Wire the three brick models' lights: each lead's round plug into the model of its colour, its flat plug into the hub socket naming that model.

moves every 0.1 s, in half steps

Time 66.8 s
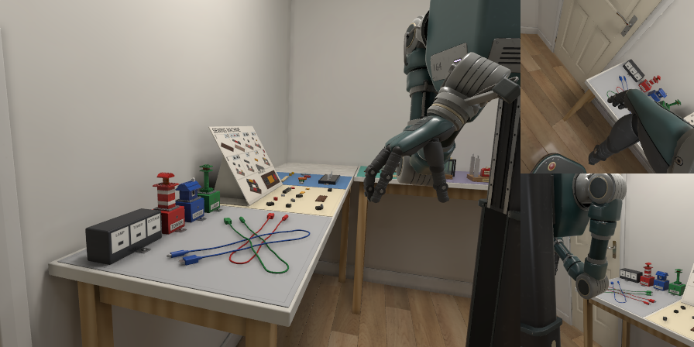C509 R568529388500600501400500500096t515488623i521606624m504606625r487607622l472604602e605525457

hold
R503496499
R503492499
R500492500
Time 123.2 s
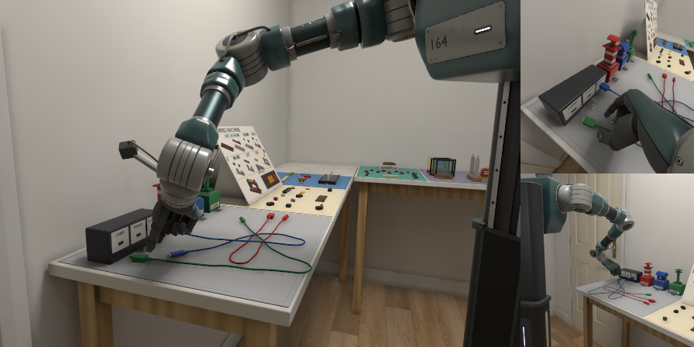C509 R453558407458591504510500600016t515525624i515568626m506544574r490540566l478539560e495464437

R495510502
R489518504
R485524504500502500500
R486526502
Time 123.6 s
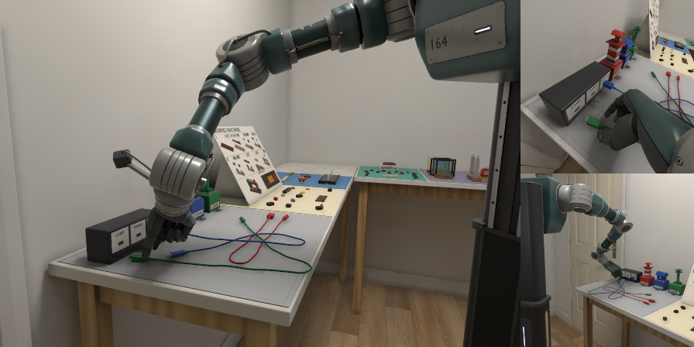C509 R450563408458591505511500599016t515525624i515568626m506544574r490540566l478539560e495467435

R490522502
R495516502
R498508499
hold
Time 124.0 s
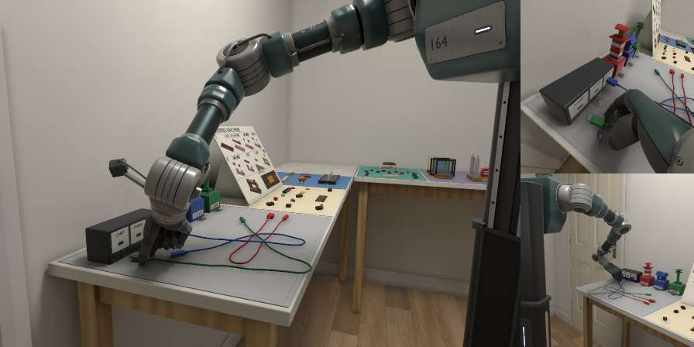C509 R448566408458591505511500599016t515525624i515568626m506544574r490540566l478539560e496470433

hold
Rt500503500i500496500
R503500499t500505500i500494500
hold
Rt500505500i500493500
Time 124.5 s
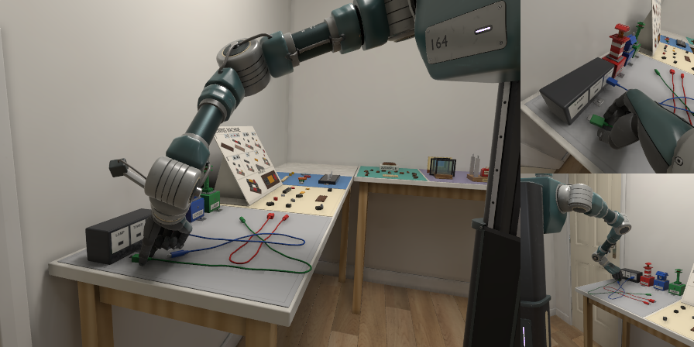C509 R448566408458591505511500599010t515529624i515564626m506544574r490540566l478539560e496470433

Rt500504500i501493499
Ri501493499
Rt500501500i501496499
Rt500507498i501491497m500500499r500500499l501500499
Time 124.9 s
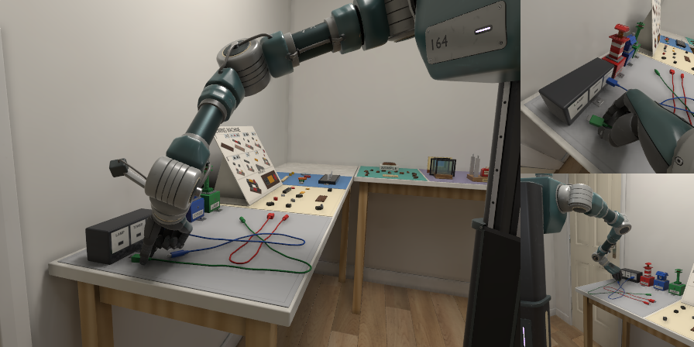C509 R449566408458591505511500599006t516531624i516561626m506544574r490540566l478539560e496470433

Rt501513496i502485495m500500497r500500497l501500497
R501500498t501516494i503482493
Rt501515495i503483494m500500497r500500497
Rt500504499i501495499m500500497r500500497l501500497
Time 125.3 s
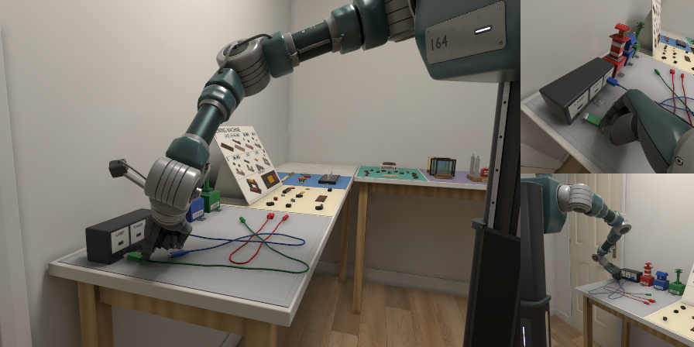C509 R448566408458591505511500599000t516541621i518549622m506544571r490540563l479539557e496470433

Rt500503499m500500497
Rt501506498i501494497m500500497r500500497
Rt500494502i499503502m500500505r500500505l500500504
Rt500493502i498509502r500500504l500500503
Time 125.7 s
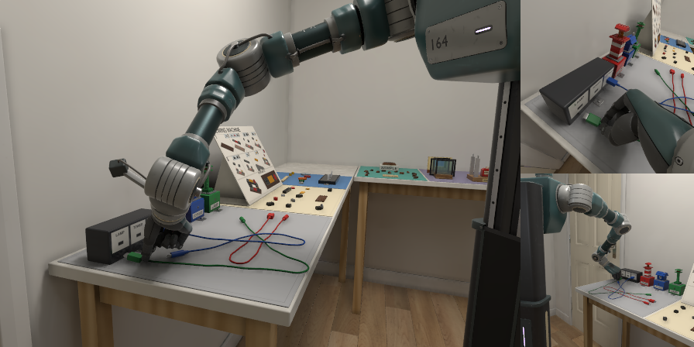C509 R448566408458591505511500599000t515539622i517550623m506544569r490540561l479539555e496470433

Rt500492502i498513502
Ri498513501r500500502l500500502
Rt500496501i499507501
Rt499496500r500501501
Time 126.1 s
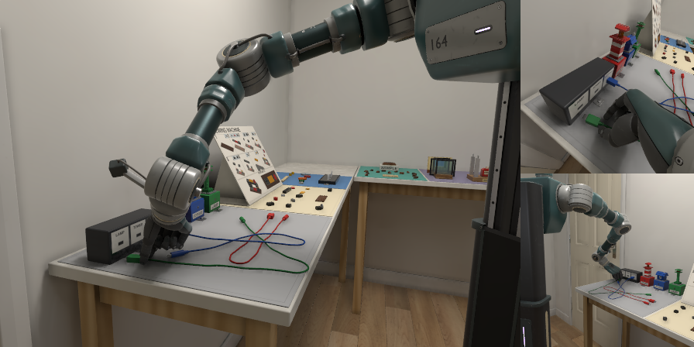C509 R448566408458591505511500599006t516532624i515563625m506544574r490539566l479539559e496470433

Rt499496500i500501500
hold
hold
hold
R503494499i500499500
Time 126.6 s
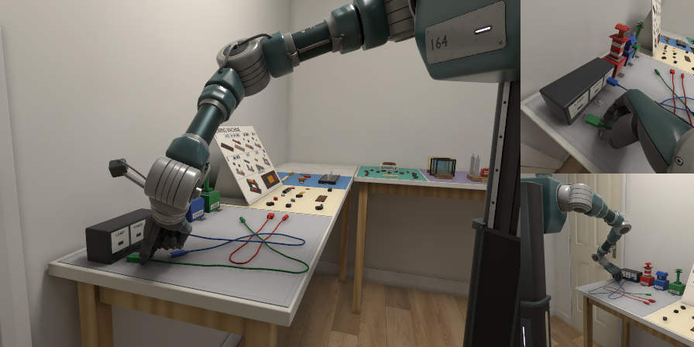C509 R448566408458591505511500599009t515530624i515563625m506544574r490540566l479539560e496470433

R505488498t500505499i500494498m500500499r500500499l500500499
R508474497t501510498i501490497m500500497r500500497l500500497
R510464498t501511497i502490497l501500497
R514456498t500497501i499505501m500500501r500500501l500500501
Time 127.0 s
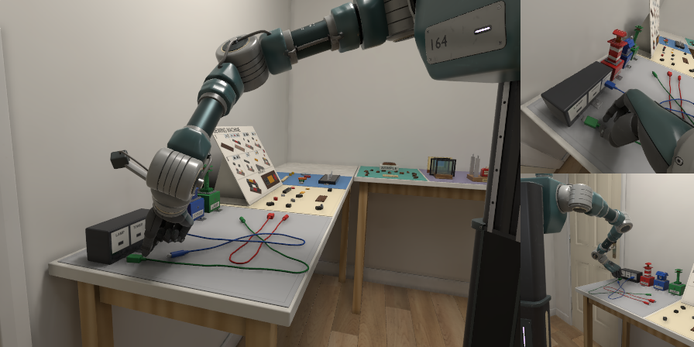C509 R449561408458591504511500599000t516537622i517555623m507544572r490540563l479539557e495467435

R519456498l500500502
R515464496
R513478497l500500501
Ri500501501
